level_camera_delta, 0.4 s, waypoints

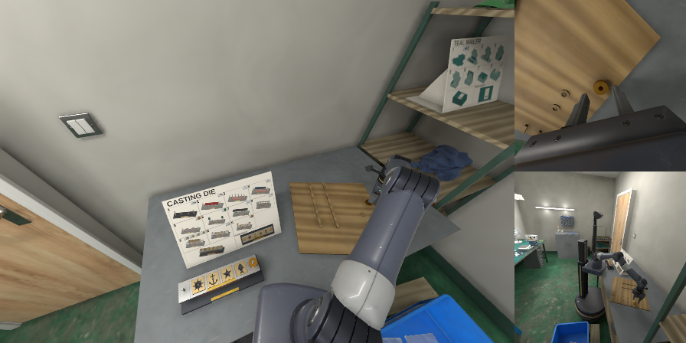R 578 701 517, 0 100 0, 62 0 78, 44. Base. Head 9 45. Camera 765, 0 71 71, 100 0 0

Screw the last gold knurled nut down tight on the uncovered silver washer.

R502540499501501500500 B500500500
